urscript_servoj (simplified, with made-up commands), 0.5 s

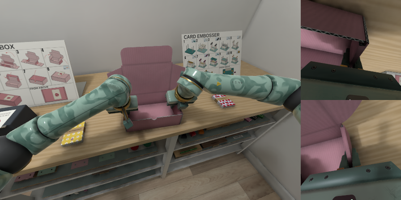R joints 98 54 -85 122 -151 101 45, 555 -235 36, 43 -4 -90, -13 -99 -1, 9. L joints 85 10 -70 97 87 -122 -70, 581 -11 31, 43 -5 -90, 12 99 0, 9. Torso joints 172. Base. Head -16 42. Camera 224 -23 410, 71 -20 -67, -28 -96 0
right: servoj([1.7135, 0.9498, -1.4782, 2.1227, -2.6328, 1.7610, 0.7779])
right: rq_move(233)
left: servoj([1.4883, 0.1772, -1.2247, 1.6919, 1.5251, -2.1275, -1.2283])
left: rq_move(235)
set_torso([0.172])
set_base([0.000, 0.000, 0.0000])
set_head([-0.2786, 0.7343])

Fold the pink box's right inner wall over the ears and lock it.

right: servoj([1.7020, 0.9501, -1.5117, 2.1161, -2.6361, 1.7144, 0.8181])
right: rq_move(240)
left: servoj([1.4888, 0.1835, -1.2147, 1.6939, 1.5325, -2.1216, -1.2473])
left: rq_move(245)
set_torso([0.171])
set_base([0.000, 0.000, -0.0002])
set_head([-0.2774, 0.7345])
